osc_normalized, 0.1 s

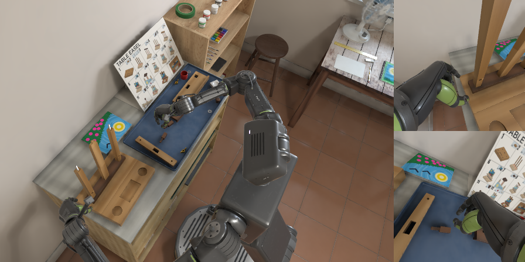R 529 -183 73, 1 20 -98, 98 -18 -2, 2, tips 16 34 122, 16 58 123, 6 43 73, -10 40 65, -22 39 59. L 567 319 99, 3 -49 -87, -100 -5 0, 36, tips 15 -12 124, 15 -81 125, 6 -44 74, -10 -40 66, -21 -39 60. Base. Camera 84 483 1276, 19 -51 -84, -87 -49 10

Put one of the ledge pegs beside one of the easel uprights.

[-0.038, -0.116, -0.014, -0.079, 0.001, -0.039, 0.96, -0.014, -0.121, 0.039, -0.020, 0.122, 0.039, -0.001, 0.000, 0.025, 0.002, 0.000, 0.025, -0.006, -0.002, 0.025, 0.000, 0.000, 0.000, 0.000, 0.000, 0.000, 0.25, 0.000, 0.000, 0.000, 0.000, 0.000, 0.000, 0.000, 0.000, 0.000, 0.000, 0.000, 0.000, 0.000, 0.000, 0.000, 0.000, 0.000, 0.000]
